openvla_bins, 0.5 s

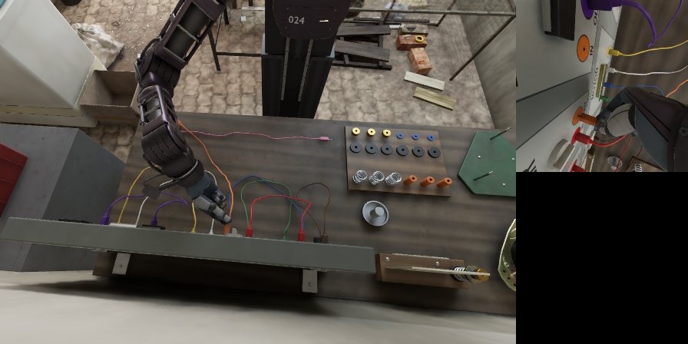R -71 106 524, 75 66 -5, -23 33 92, 0, tips 9 34 104, 13 48 107, 5 37 55, -8 34 49, -18 34 45. Base. Camera 739, -3 -36 -93

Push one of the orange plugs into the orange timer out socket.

129 131 127 128 128 128 0 128 128 128 128 128 128 128 128 128 128 128 128 128 129 127 128 128 128
